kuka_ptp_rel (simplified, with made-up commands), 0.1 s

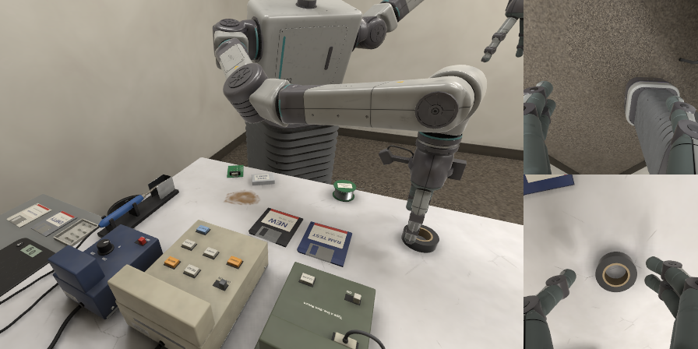R joints 90 10 -57 48 -123 98 81, 749 -72 794, 3 1 -100, -62 78 -1, 82, tips 0 -50 146, 12 48 147, -12 48 147. L joints 19 126 1 102 -54 85 -79, 496 426 1024, 0 0 -100, 0 -100 0, 126, tips 0 75 145, 12 -74 147, -12 -74 147. Torso joints 127. Camera 1025 -464 1138, -82 26 -51, 33 94 -4

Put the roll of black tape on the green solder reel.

R: PTP_REL {A1 0.61, A2 -1.75, A3 -0.02, A4 -3.34, A5 -0.28, A6 -0.79, A7 -1.48}
R: GRIP(82.0)
